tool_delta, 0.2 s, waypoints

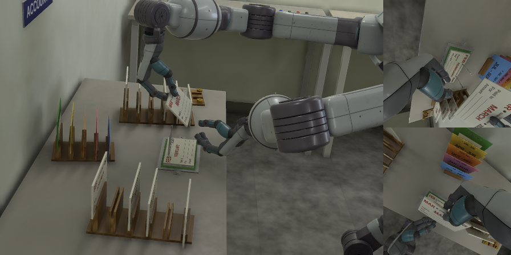R -7 699 1728, 70 71 -3, -71 70 3, 0, tips 21 49 152, 32 68 154, 7 67 154. L 102 814 1722, -76 -1 64, 6 -100 6, 22, tips 21 -37 154, 30 -79 154, 6 -79 155. Base. Camera 907, 4 42 91, 100 -8 0

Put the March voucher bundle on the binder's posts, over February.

R500500500t503534484i497482492m500484491 L506510505482503512501t500500500i501500500m500499500 B500500500
